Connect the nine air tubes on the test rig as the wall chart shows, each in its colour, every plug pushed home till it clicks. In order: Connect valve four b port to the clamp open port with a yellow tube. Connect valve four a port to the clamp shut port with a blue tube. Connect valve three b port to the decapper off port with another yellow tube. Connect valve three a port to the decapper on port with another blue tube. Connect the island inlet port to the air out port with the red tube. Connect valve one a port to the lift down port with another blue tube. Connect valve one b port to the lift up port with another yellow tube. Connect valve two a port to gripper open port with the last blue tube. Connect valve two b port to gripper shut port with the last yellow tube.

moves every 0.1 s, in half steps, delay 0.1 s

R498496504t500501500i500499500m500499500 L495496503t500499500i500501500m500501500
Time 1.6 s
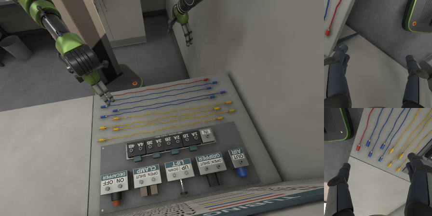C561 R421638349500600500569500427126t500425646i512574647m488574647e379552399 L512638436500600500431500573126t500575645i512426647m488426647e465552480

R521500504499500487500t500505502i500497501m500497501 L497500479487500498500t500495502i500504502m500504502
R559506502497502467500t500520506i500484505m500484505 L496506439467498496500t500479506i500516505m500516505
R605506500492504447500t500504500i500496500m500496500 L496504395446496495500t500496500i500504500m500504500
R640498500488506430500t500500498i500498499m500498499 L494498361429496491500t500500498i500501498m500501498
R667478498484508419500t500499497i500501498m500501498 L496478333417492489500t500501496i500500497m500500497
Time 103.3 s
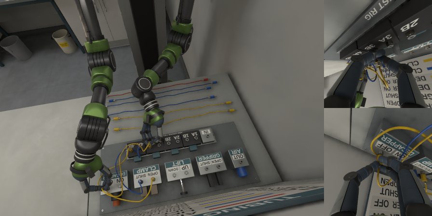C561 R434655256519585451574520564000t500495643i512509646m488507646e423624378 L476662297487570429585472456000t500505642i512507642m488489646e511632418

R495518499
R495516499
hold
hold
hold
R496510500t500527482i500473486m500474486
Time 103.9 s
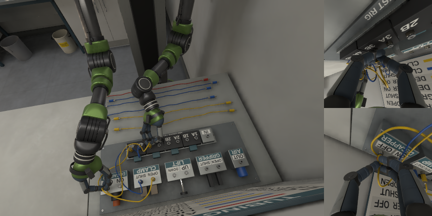C561 R434654255519586453574520565000t500495643i512510646m488508646e423623377 L476662297487570430585472456000t500505642i512507642m488489646e511632419

R496504500t500516491i500483492m500484492
R496498500t500495500i500500498m500502498
R496496500t500486503i500508500m500510500
R497496499t500484503i500510500m500512501
Ri500510501m500512502
Rt500495501i500504501m500508502
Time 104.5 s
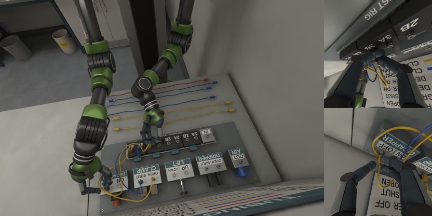C561 R433654255517587453574520565018t500482645i512517646m488517646e423623377 L476662297487570430585472456000t500505642i512507642m488489646e512632419

Rt500499500m500502500
Rt500501500i500499500m500498500
hold
R504496507501506495500t500499500i500501500m500500499
R505494516508518486500m500501500
R510492524513534476500
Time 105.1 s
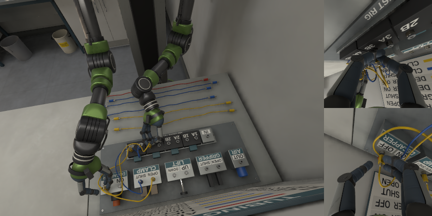C561 R434654256518587453575519563023t500479646i512519647m488519646e423623377 L476662297487570430585472456000t500505642i512507642m488489646e512632419

R513492530521550464500
R516494527524560458500
R516500523526564454500
R515510517524558458500
R511518510518546468500
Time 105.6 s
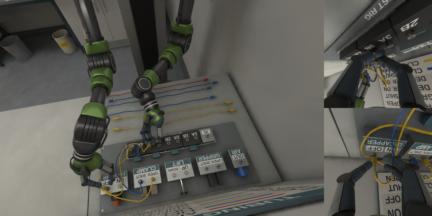C561 R437653260525587458594490533025t500478646i512520647m488520647e425621373 L476662297487570430585472456000t500505642i512507642m488489646e512632419

R508526505513530478500
R503528501
R502528499
R498524497
R497516490
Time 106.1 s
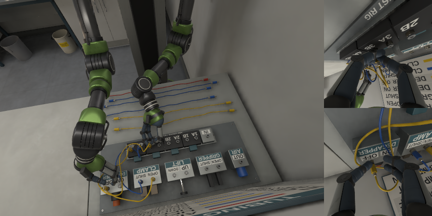C561 R438658261528587459596476516025t500478646i512520647m488520647e425619371 L476662297487570430585472456000t500505642i512507642m488489646e512632419

R492508484
R492502475
R493500469
R499498463
R506498459
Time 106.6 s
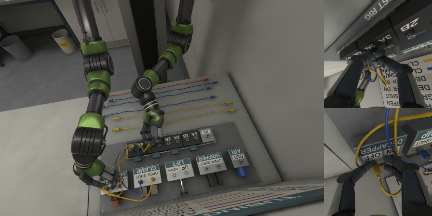C561 R436660257528587459596476516025t500479646i512520647m488520647e424617367 L476662297487570430585471456000t500505642i512507642m488489646e512632419

R510494459
R515492463
R516486472
R509476480
R501468490
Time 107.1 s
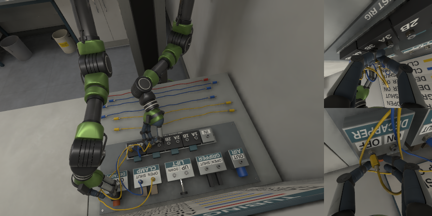C561 R438659249528587459596476516025t500479646i512520647m488520647e426610359 L476662297487570430585472456000t500505642i512507642m488489646e512632419

R494462501
R488462512493488509500
R486468523487466524500
R486482532478444541500t500501500i500499500m500499500
R487494536472430551500t500502500
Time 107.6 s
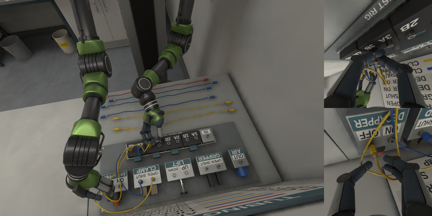C561 R437652250526587459595484526025t500479646i512520647m488520647e425614364 L476662297487570430585472456000t500505642i512507642m488489646e512632419

R488504535472432551500t500503499i500498499m500498499
R489508528476440545500t500507497i500494498m500494498
R492508519482456532500t500500501i500499500m500499500
R494504510488474519500t500498501
Ri500502501
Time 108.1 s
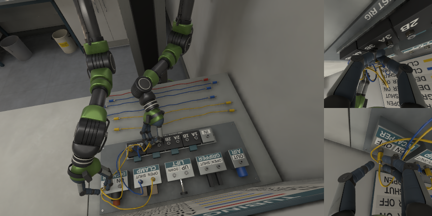C561 R434653255518587454576518563017t500483645i512517646m488517646e424623376 L476662297487570430585471456000t500505642i512507642m488489646e512632419

hold
hold
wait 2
R501500502t500501500i500499500
Rt500508497i500494498m500495498
Rt500503500i500497500m500497500
